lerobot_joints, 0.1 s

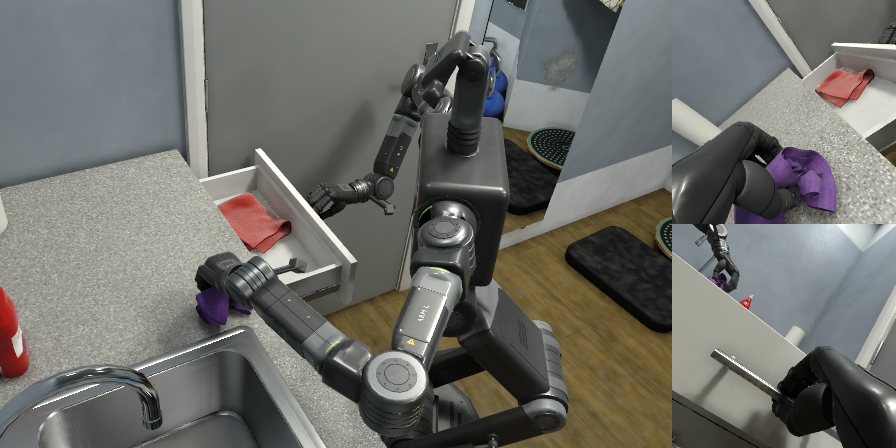R joints 46 77 -110 117 -110 -56 156, 326 -215 793, 63 52 -58, 45 36 82, 0, tips 15 38 123, 20 46 123, 4 45 121, -12 46 121, -28 53 110. L joints 79 80 -75 119 103 -41 -20, 436 242 949, 15 -19 -97, -60 77 -24, 20, tips 15 -26 125, 21 -61 126, 4 -60 126, -13 -55 122, -28 -56 109. Torso joints 250. Base. Camera 188 1159 1920, 4 -77 -64, -99 -13 9
{"right_j1.pos": 45.8, "right_j2.pos": 77.5, "right_j3.pos": -110.2, "right_j4.pos": 117.1, "right_j5.pos": -110.4, "right_j6.pos": -56.0, "right_j7.pos": 156.3, "right_grip.pos": 0, "right_thumb_x.pos": 14.9, "right_thumb_y.pos": 38.5, "right_thumb_z.pos": 123.0, "right_index_x.pos": 20.4, "right_index_y.pos": 46.3, "right_index_z.pos": 122.9, "right_middle_x.pos": 4.3, "right_middle_y.pos": 44.5, "right_middle_z.pos": 121.3, "right_ring_x.pos": -12.1, "right_ring_y.pos": 45.6, "right_ring_z.pos": 120.9, "right_little_x.pos": -28.3, "right_little_y.pos": 52.7, "right_little_z.pos": 109.9, "left_j1.pos": 78.9, "left_j2.pos": 79.9, "left_j3.pos": -75.4, "left_j4.pos": 119.0, "left_j5.pos": 103.1, "left_j6.pos": -41.4, "left_j7.pos": -20.5, "left_grip.pos": 21, "left_thumb_x.pos": 15.3, "left_thumb_y.pos": -25.7, "left_thumb_z.pos": 124.8, "left_index_x.pos": 21.2, "left_index_y.pos": -61.1, "left_index_z.pos": 125.9, "left_middle_x.pos": 3.6, "left_middle_y.pos": -59.9, "left_middle_z.pos": 125.8, "left_ring_x.pos": -12.6, "left_ring_y.pos": -55.4, "left_ring_z.pos": 121.9, "left_little_x.pos": -28.0, "left_little_y.pos": -56.1, "left_little_z.pos": 109.3, "t1.pos": 250.2, "forward.pos": 0.0, "left.pos": 0.0, "turn_left.pos": 0.0}

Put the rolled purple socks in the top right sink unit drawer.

{"right_j1.pos": 46.1, "right_j2.pos": 78.4, "right_j3.pos": -110.0, "right_j4.pos": 118.2, "right_j5.pos": -110.1, "right_j6.pos": -55.8, "right_j7.pos": 156.4, "right_grip.pos": 0, "right_thumb_x.pos": 21.4, "right_thumb_y.pos": 77.9, "right_thumb_z.pos": 99.8, "right_index_x.pos": 18.8, "right_index_y.pos": 30.0, "right_index_z.pos": 113.1, "right_middle_x.pos": 4.9, "right_middle_y.pos": 42.7, "right_middle_z.pos": 119.4, "right_ring_x.pos": -11.4, "right_ring_y.pos": 43.7, "right_ring_z.pos": 119.7, "right_little_x.pos": -26.4, "right_little_y.pos": 48.1, "right_little_z.pos": 108.1, "left_j1.pos": 87.6, "left_j2.pos": 76.8, "left_j3.pos": -77.9, "left_j4.pos": 121.7, "left_j5.pos": 98.2, "left_j6.pos": -46.3, "left_j7.pos": -8.8, "left_grip.pos": 4, "left_thumb_x.pos": 14.8, "left_thumb_y.pos": -29.9, "left_thumb_z.pos": 123.4, "left_index_x.pos": 21.1, "left_index_y.pos": -58.5, "left_index_z.pos": 124.8, "left_middle_x.pos": 3.7, "left_middle_y.pos": -58.7, "left_middle_z.pos": 125.4, "left_ring_x.pos": -12.6, "left_ring_y.pos": -53.2, "left_ring_z.pos": 122.0, "left_little_x.pos": -27.9, "left_little_y.pos": -55.3, "left_little_z.pos": 109.3, "t1.pos": 250.4, "forward.pos": -0.2, "left.pos": -0.1, "turn_left.pos": 0.0}
